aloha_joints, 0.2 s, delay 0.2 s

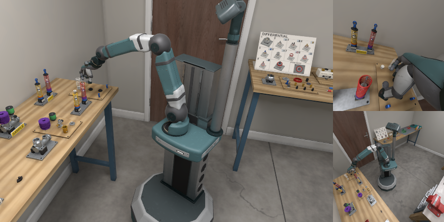R joints 81 13 102 26 24, 180 -565 104, 25 -4 -97, -16 -99 0, 24, tips 16 21 106, 16 76 108, 6 44 74. Torso joints 477. Base. Camera 968 582 790, -68 -49 -54, -61 79 6
[1.409, 0.218, 1.781, 0.455, 0.414, 0.25, 0.016, 0.021, 0.106, 0.016, 0.076, 0.108, 0.006, 0.044, 0.074, 0.477, 0.000, 0.000, 0.000]

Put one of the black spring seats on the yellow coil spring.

[1.496, 0.332, 1.729, 0.388, 0.419, 0.20, 0.016, 0.022, 0.106, 0.017, 0.071, 0.108, 0.006, 0.044, 0.074, 0.477, 0.000, 0.000, 0.000]
